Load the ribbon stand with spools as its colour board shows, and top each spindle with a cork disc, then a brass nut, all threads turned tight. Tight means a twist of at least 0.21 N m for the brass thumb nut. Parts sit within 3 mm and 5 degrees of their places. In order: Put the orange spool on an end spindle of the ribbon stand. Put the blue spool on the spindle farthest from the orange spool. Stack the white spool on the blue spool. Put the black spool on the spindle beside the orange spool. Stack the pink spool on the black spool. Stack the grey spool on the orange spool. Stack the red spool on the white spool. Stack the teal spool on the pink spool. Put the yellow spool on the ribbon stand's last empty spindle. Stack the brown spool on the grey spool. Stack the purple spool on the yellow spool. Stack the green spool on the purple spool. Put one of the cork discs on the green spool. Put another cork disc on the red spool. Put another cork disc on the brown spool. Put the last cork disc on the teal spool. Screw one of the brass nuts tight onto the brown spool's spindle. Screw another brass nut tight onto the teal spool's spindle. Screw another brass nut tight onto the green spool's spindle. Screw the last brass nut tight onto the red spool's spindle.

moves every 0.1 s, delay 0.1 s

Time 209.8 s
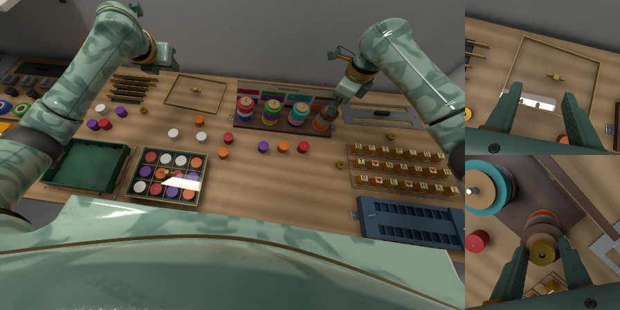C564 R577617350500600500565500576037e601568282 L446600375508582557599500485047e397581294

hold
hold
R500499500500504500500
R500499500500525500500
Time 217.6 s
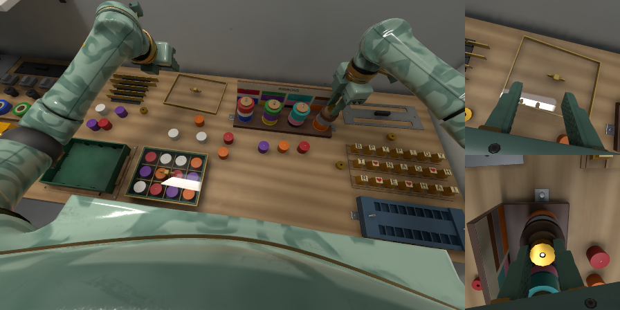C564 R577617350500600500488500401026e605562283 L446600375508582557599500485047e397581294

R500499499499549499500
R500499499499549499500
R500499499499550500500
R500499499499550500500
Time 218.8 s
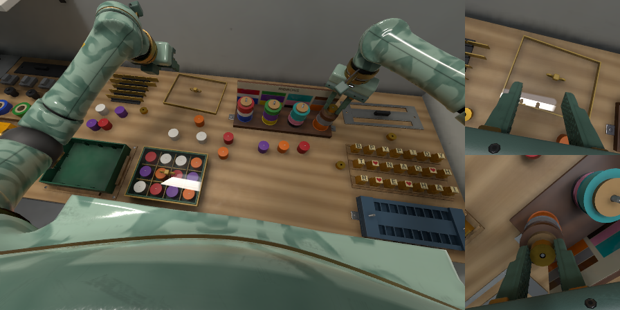C564 R577617350500600500429500571027e607556284 L446600375508582557599500485047e397581294

R501499499500519500490
hold
hold
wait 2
R501500499499521500500
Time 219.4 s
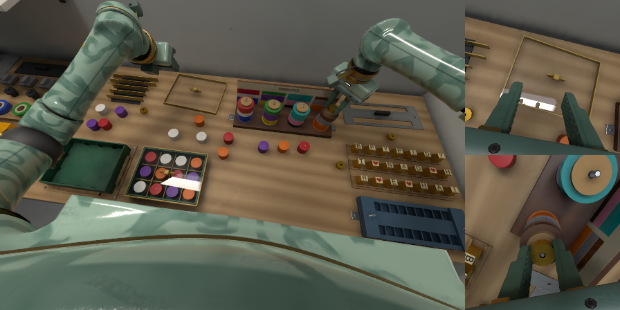C564 R577617350500600500442500582026e607555284 L446600375508582557599500485047e397581294

R501500499499543500500
R501500499500551499490
R500499499499548499490
R500499499499530499490
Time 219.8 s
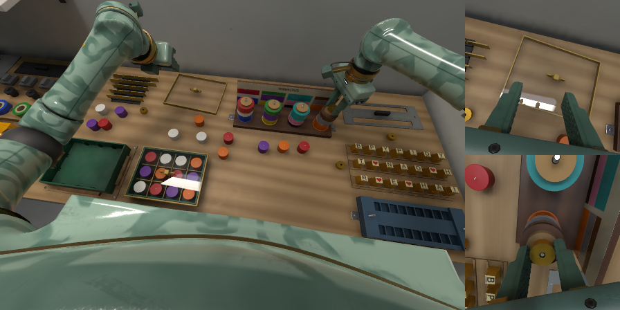C564 R577617350500600501497499600028e607553285 L446600375508582557599500485047e397581294

R500499499500512500490
R500499499500502500500
hold
hold
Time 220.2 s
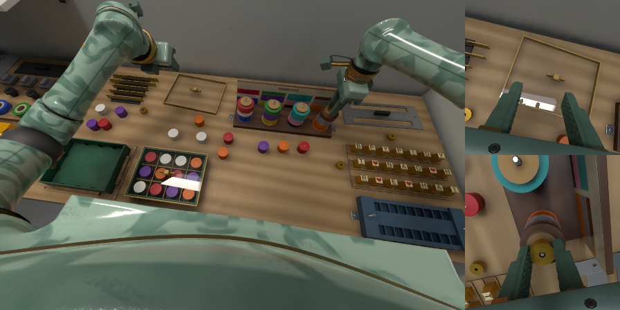C564 R577617350500600500516500599026e607553285 L446600375508582557599500485047e397581294

hold
R500499499500499500517
hold
R500499499
hold
R500495499
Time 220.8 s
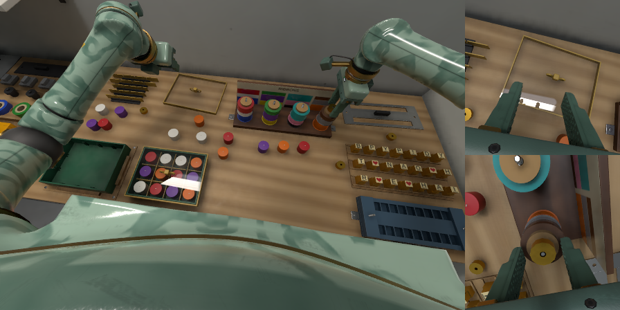C564 R577617350500600500515500599043e607553285 L446600375508582557599500485047e397581294

R500486499
R505481499500494500500
R515482497500482500500
R523489496500470500500
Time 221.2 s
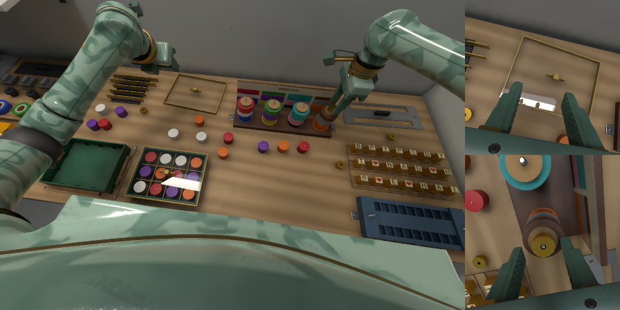C564 R579611350500600500508500600043e610550283 L446600375508582557599500485047e397581294

R527500494500461500500
R526507494500456500500
R524509495500454500500
R522508496500453500500
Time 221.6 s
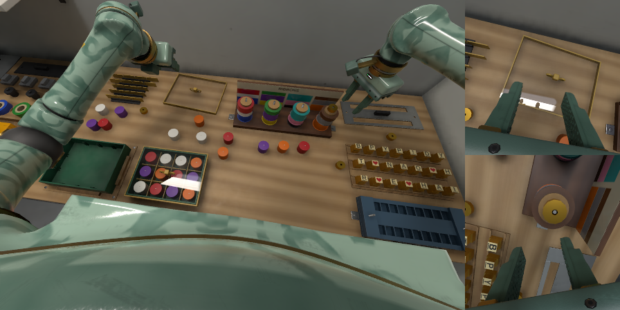C564 R589611348500600500458500591043e613551279 L446600375508582557599500485047e397581294

R521507496500454500500
R520507496500454500500
R520507496501454500500
R520506496501454500500
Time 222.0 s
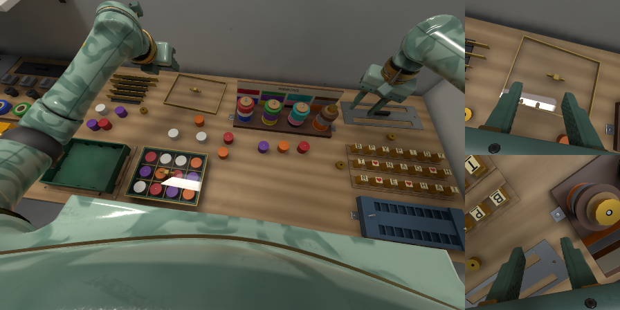C564 R599615346500600500406500534043e615556275 L446600375508582557599500485047e397581294

R519506496500453500500
R518506496500453500500
R518506496501454500500
R519506496501454500500
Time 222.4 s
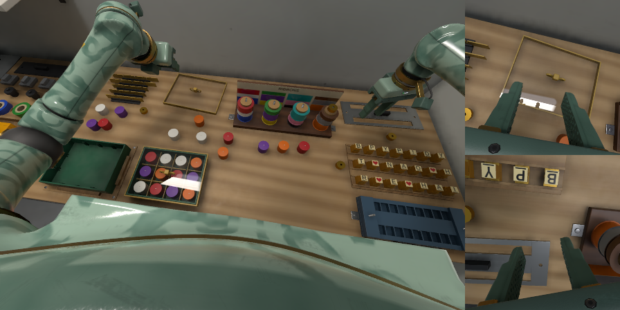C564 R607617344500600500404500473043e616557273 L446600375508582557599500485047e397581294

R519506496500453500500
R519506496500454500500
R518507496501454500500
R519507496501454500500
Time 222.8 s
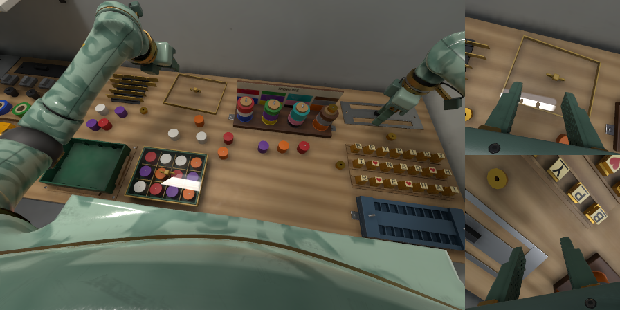C564 R616620342500600500450500413043e617560270 L446600375508582557599500485047e397581294

R521507496501453500500
R521507496501453500500
R522507495501454500500
R524508495500455500500
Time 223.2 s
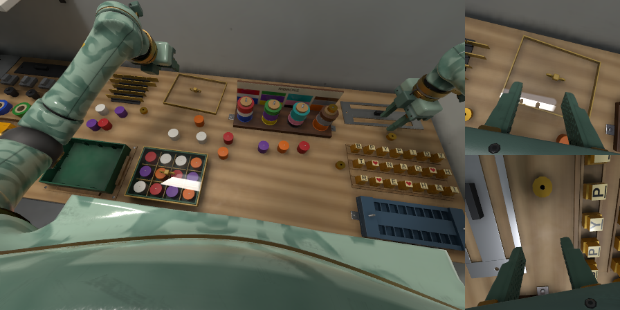C564 R624623341499600500510500400043e617561269 L446600375508582557599500485047e397581294

R526508495500455499500
R525508496501461499500
R521507496501471500500
R514504497501482500500
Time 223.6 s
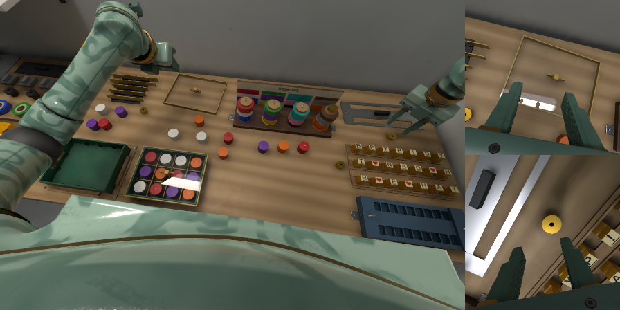C564 R636627339500600500571500430043e616563270 L446600375508582557599500485047e397581294

R506501498
R501500499
hold
hold
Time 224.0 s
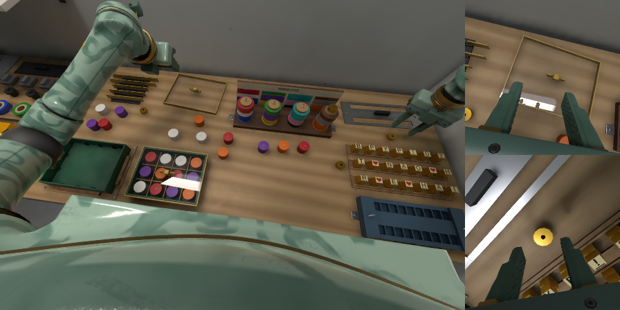C564 R638628338500600500578500438043e616563270 L446600375508582557599500485047e397581294

hold
R500507499
R500515498
R499520499
R500520500
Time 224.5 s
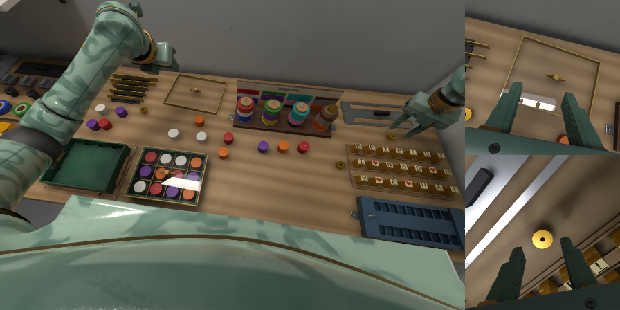C564 R638633338500600500578500438043e614565271 L446600375508582557599500485047e397581294

R500515500
R500509500
R500507499
R499508499
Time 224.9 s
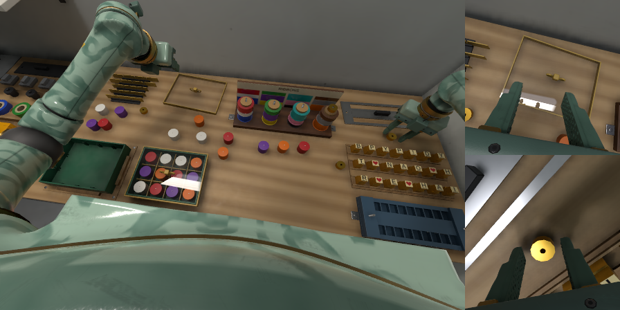C564 R638639338500600500578500438043e612567273 L446600375508582557599500485047e397581294

hold
R500501500
hold
hold
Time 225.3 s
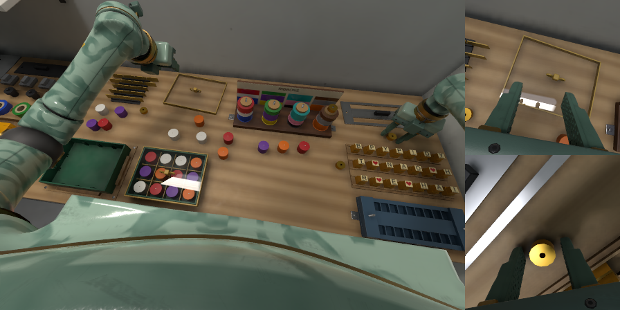C564 R638641338500600500578500438043e611567273 L446600375508582557599500485047e397581294

hold
hold
R500500500
hold
hold
R500499500
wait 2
R500500500500500500479
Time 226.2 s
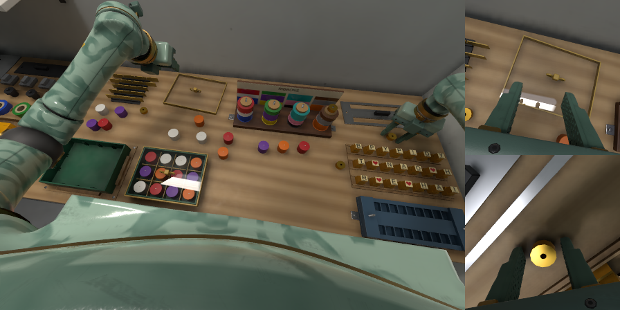C564 R638641338500600500578500438043e611567273 L446600375508582557599500485047e397581294

hold
hold
R500499499500500500491
R500494499500500500490
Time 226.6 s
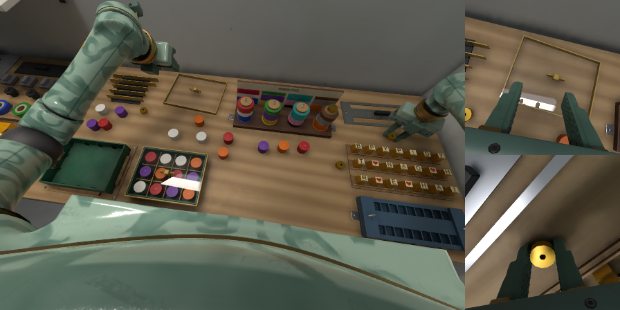C564 R638641338500600500578500438027e611567273 L446600375508582557599500485047e397581294

R500485499
R499471500
R496458500
R486455502499495500500
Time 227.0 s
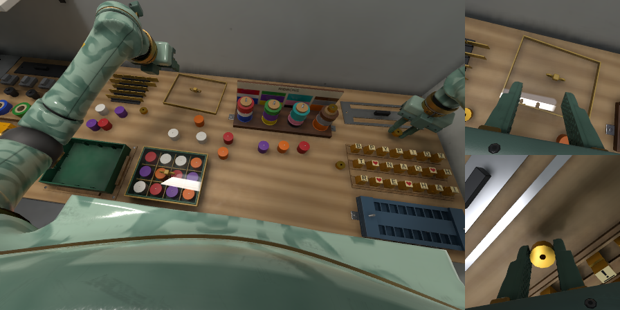C564 R638632338500600501578500438027e614565271 L446600375508582557599500485047e397581294

R471460505499487500500e509486495
R458471508500479501500
R450482508500473501500
R447488509500469501500
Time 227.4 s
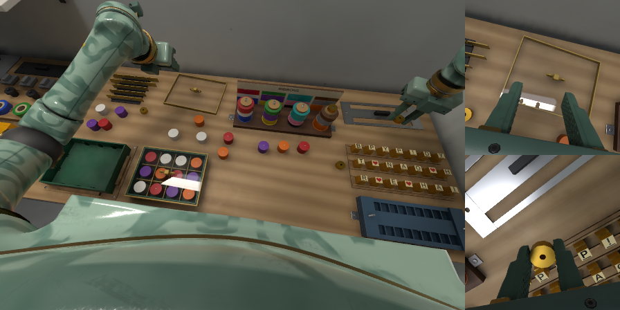C564 R621617341500600501593500462027e618561269 L446600375508582557599500485047e397581294

R446489510500465501500
R446489510500463500500
R446489509500461500500
R447489509500461501500
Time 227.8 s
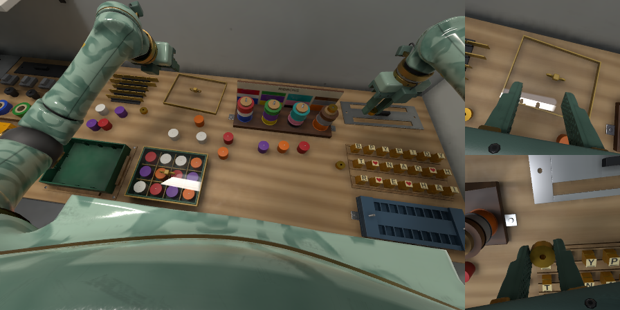C564 R601613345501600500600499509027e614562273 L446600375508582557599500485047e397581294

R447489509500461501500
R448489509500462500500
R447488510500464500500
R448489509500468501500
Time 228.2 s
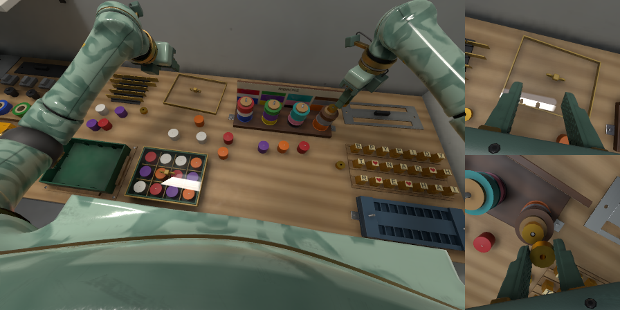C564 R575608350500600500573500568027e603563284 L446600375508582557599500485047e397581294

R449490509500472501500
R456491508500479500500
R467492506500486500500
R481495502500493501500
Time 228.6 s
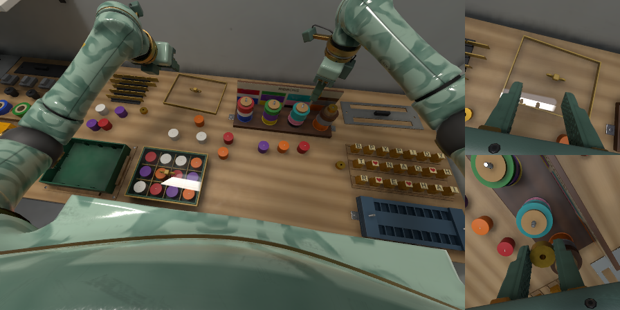C564 R558604353500600500549500587027e594562291 L446600375508582557599500486047e397581294

R492498500
hold
hold
hold
R500507499
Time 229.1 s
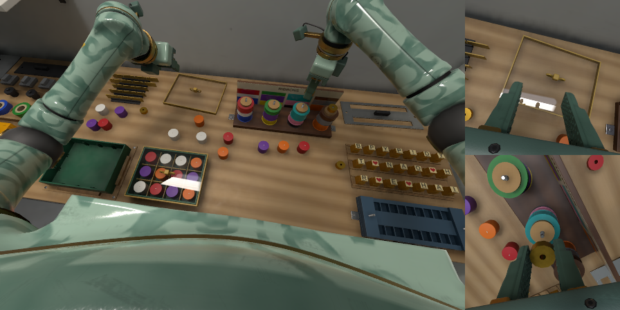C564 R554604354500600500545501589027e591562293 L446600375508582557599500485047e397581294

R500515499500501500500
R500516499
R500513499501501500500
R500511500
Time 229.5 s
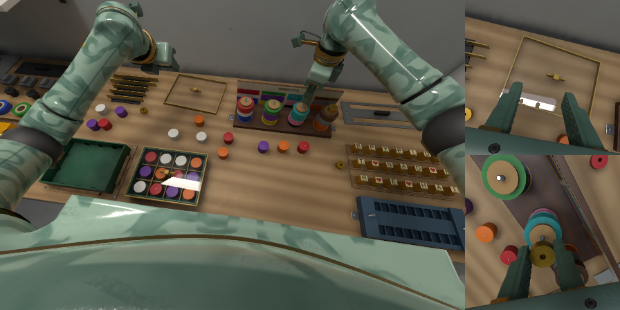C564 R554609354500600500546501589027e590565291 L446600375508582557599500485047e397581294

R500510499
R500510499
R500511500
R500509500
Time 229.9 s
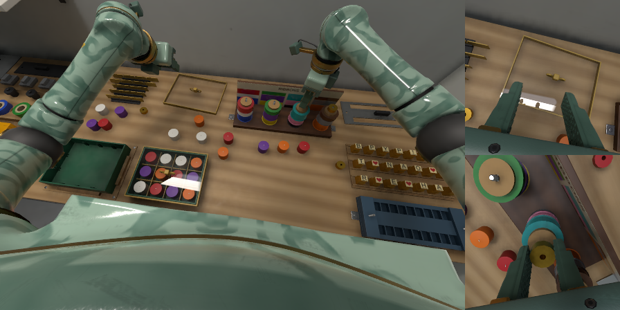C564 R554614354500600500546500589027e589567291 L446600375508582557599500485047e397581294

R500505500500504500500
R500502500500525500500
R501501501500547499500
R501501501499558499500
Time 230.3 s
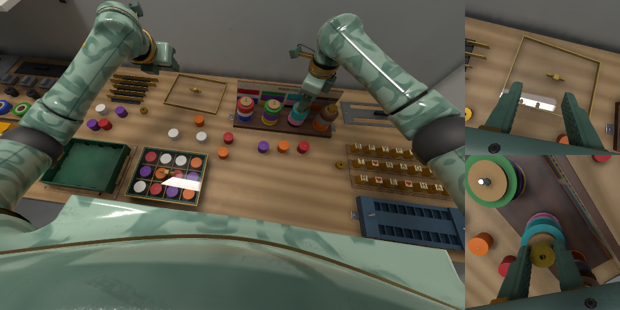C564 R554616354500600500567500574027e589568291 L446600375508582557599500485047e397581294

R501500501499560500500
R501500500500560500500
R502500500500560499500
R502500500499560499500
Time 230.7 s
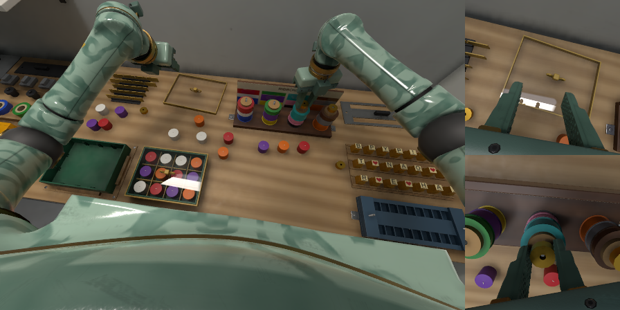C564 R554616354500600500600500505027e590566291 L446600375508582557599500485047e397581294

R502500500499560500500
R501500499500559500500
R501500499500559499500
R500500498499559499504
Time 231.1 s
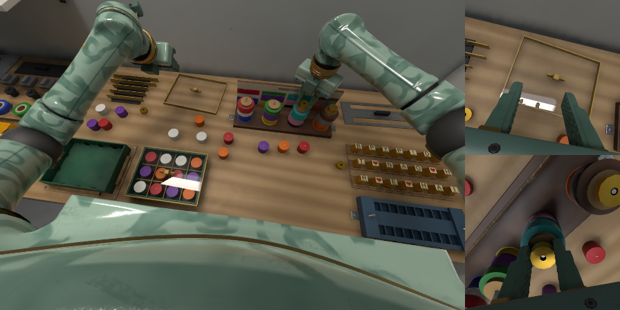C564 R555616354500600500566500425026e592564291 L446600375508582557599500485047e397581294

R500500498499560499500
R500500499499559499500
R500500499499559500500
R499500499499560500500
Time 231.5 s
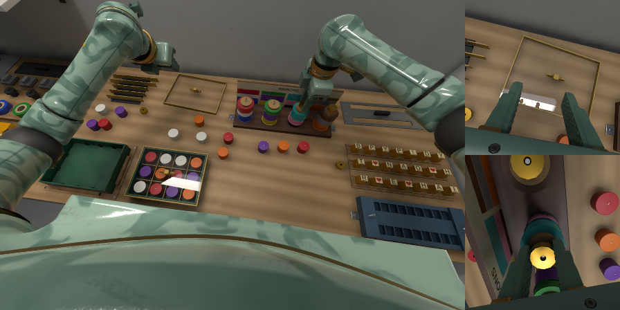C564 R555617353500600500483500401026e593561292 L446600375508582557599500485047e397581294

R499500499499560500500
R499500499499559500500
R499500500499559500500
R499500500499560500500
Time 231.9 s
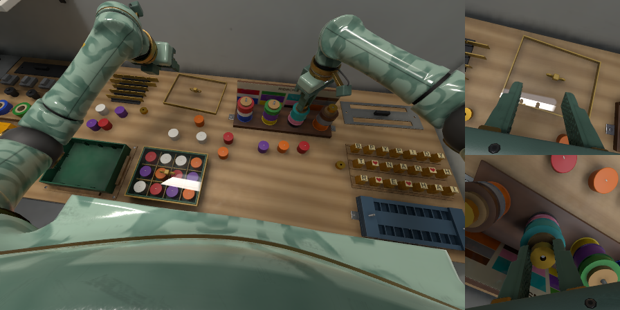C564 R555617353500600500408500461026e594558293 L446600375508582557599500485047e397581294

R499500500499560499500
R500500501500560499500
R500500501500559499500
R500500501500559499500
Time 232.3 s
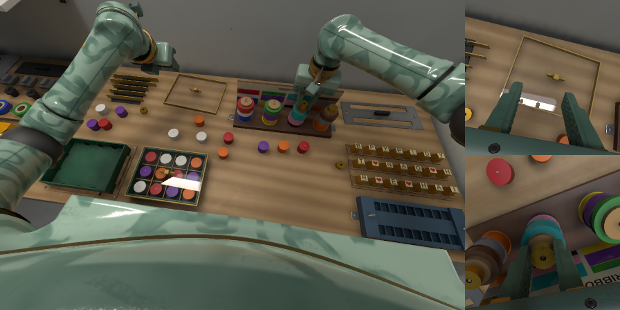C564 R554617353500600500408500538026e594555293 L446600375508582557599500485047e397581294

R500500501500555499500e500497501
R501500501500535499500
R501500500500513500500
hold
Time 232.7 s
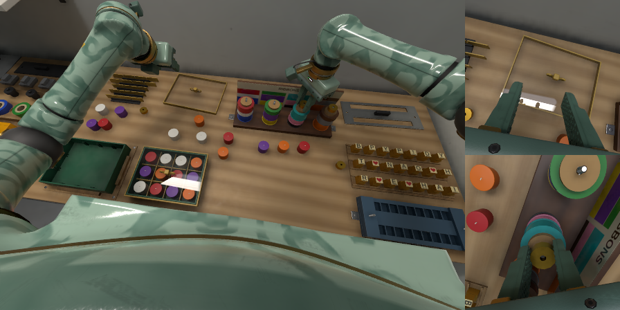C564 R554616353500600500457500590026e594554294 L446600375508582557599500485047e397581294

hold
R501500500500499500511
hold
hold
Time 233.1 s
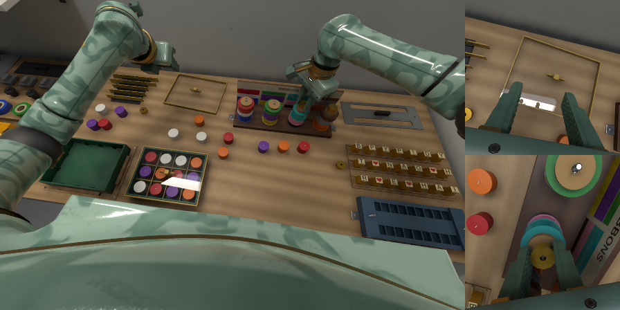C564 R554616353500600500459500591027e594554294 L446600375508582557599500485047e397581294

hold
R500500499500496500500
R500499500500476500500
R500499500501454500500
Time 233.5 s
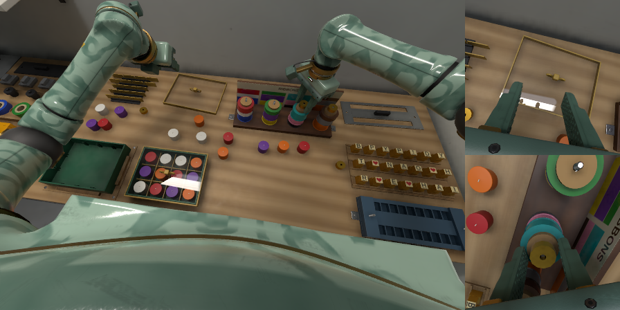C564 R554617353500600500453500588037e594554294 L446600375508582557599500485047e397581294

R500499500501444500500
R501499499500442500500
R500499500500442500500
R500499500500442501500
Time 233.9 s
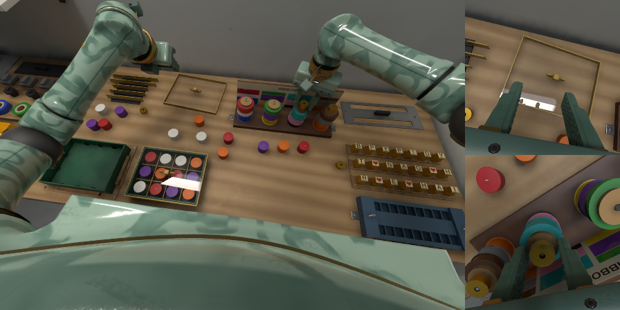C564 R554616353500600500406500535037e594556293 L446600375508582557599500485047e397581294

R501499500500442501500
R501499500501442500500
R500499500501442500500
R500499500501442500500
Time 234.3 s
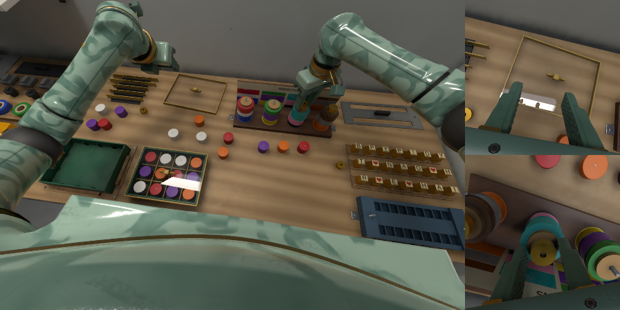C564 R554616353500600500419500441037e593560292 L446600375508582557599500485047e397581294

R500500499500442500500
R500500499500442500500
R500499500501443501500
R500499500501443501500
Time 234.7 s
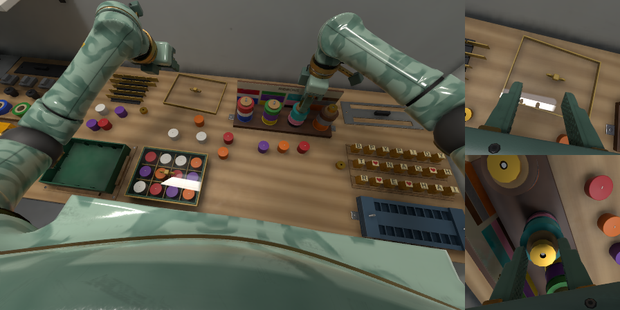C564 R554616353500600500483500402037e592562292 L446600375508582557599500485047e397581294

R500500499501442500500
R500500499501442500500
R500500500500442500500
R500499500500442500500
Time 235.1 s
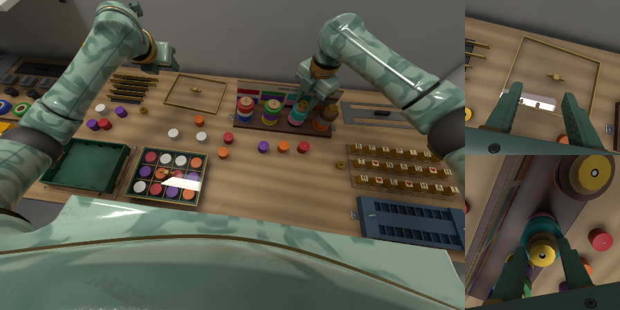C564 R555616353500600500572500431037e591565291 L446600375508582557599500485047e397581294

R500499500501442501500
R500500499501442501500
R500500499501442500500
R500499500501442500500
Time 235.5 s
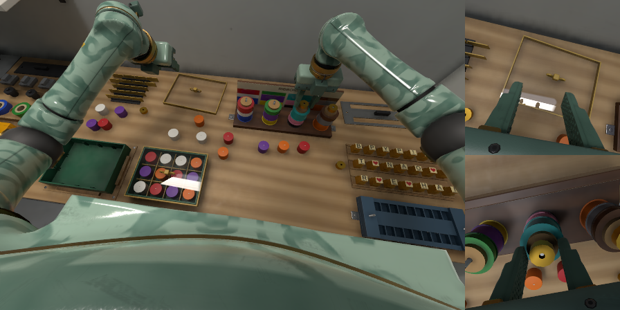C564 R555616353500600500600500500037e591566291 L446600375508582557599500485047e397581294

R500499500500442500500
R500500499500446500500
R500500499500467501500
R500500500500488500500
